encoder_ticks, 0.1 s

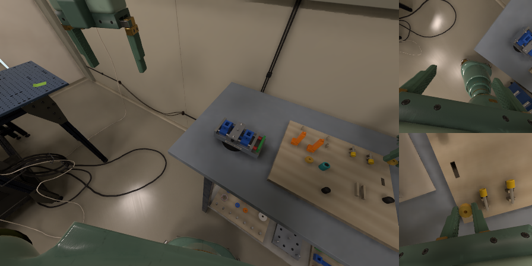R joints 75 57 -61 41 108 -103 -139, 524 -608 60, 1 0 -100, 47 88 1, 24. L joints 145 50 -112 104 162 -120 92, 444 259 358, 0 0 -100, 0 -100 0, 110. Torso joints 285. Base. Camera 162 14 513, 61 12 -78, 19 -98 0
2905,2696,1355,2513,3274,875,472,24,3697,2614,779,3230,3887,679,3091,110,285,0,0,2048

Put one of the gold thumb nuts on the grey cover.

2929,2727,1302,2587,3316,864,500,0,3697,2615,779,3231,3887,680,3091,110,285,0,0,2048
